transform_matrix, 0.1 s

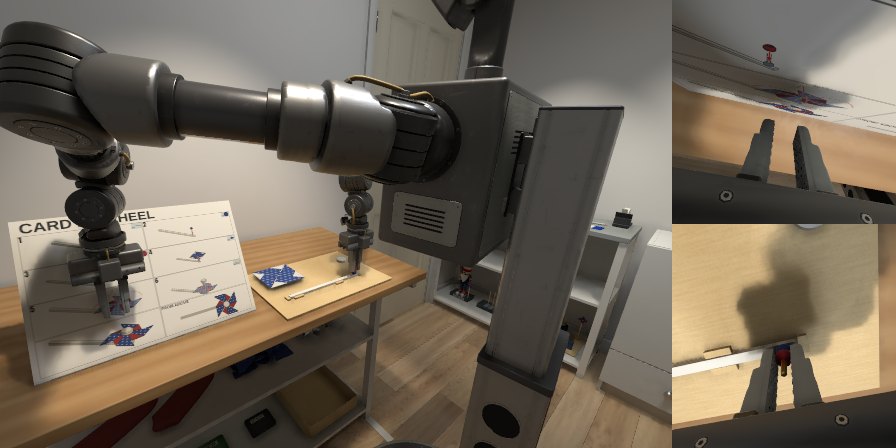R 388 -101 42, 0 0 -100, -14 -99 0, 14. L 499 518 104, 0 0 -100, -13 -99 0, 20. Base. Camera -168 638 458, 63 -72 -29, -74 -67 5
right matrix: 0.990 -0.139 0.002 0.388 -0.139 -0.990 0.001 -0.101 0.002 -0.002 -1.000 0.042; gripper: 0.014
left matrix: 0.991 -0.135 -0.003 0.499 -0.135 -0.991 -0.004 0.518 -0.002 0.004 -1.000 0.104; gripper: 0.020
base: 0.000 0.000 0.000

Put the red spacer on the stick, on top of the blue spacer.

right matrix: 0.990 -0.138 0.002 0.388 -0.138 -0.990 0.001 -0.101 0.002 -0.001 -1.000 0.042; gripper: 0.034
left matrix: 0.991 -0.135 -0.003 0.499 -0.135 -0.991 -0.004 0.517 -0.002 0.004 -1.000 0.104
